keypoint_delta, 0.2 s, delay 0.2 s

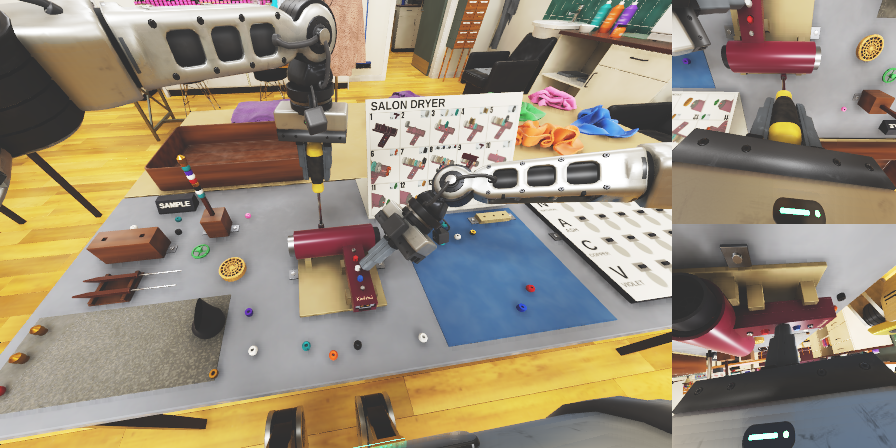R 63 381 248, -65 71 -27, 38 0 -92, 0. L -37 249 369, 0 100 0, -100 0 8, 29. Base. Head -8 47. Camera 455, 0 73 68, 100 0 0

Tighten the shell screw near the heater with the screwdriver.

R499503500500500500500500500 L500496501507500500488500500 B500500500
